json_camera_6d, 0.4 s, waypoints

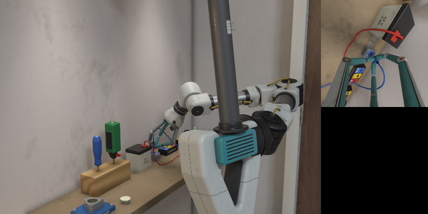R -25 162 1682, -49 72 48, -69 -66 29, 8, tips 0 -5 195, 12 4 197, -12 4 197. Base. Camera 590, -2 -98 -22
{"arm": {"position": [-0.025, 0.162, 1.682], "rotation": [-0.533, 0.188, -0.825, -0.689, -0.663, 0.294], "gripper": 0.008, "thumb": [0.000, -0.005, 0.195], "index": [0.012, 0.004, 0.197], "middle": [-0.012, 0.004, 0.197]}, "base": [0.000, 0.000, 0.000]}

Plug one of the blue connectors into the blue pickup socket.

{"arm": {"position": [-0.025, 0.171, 1.684], "rotation": [-0.537, 0.204, -0.818, -0.714, -0.626, 0.313], "gripper": 0.021, "thumb": [0.000, 0.001, 0.193], "index": [-0.024, -0.004, 0.180], "middle": [0.025, -0.005, 0.180]}, "base": [0.000, 0.000, 0.000]}
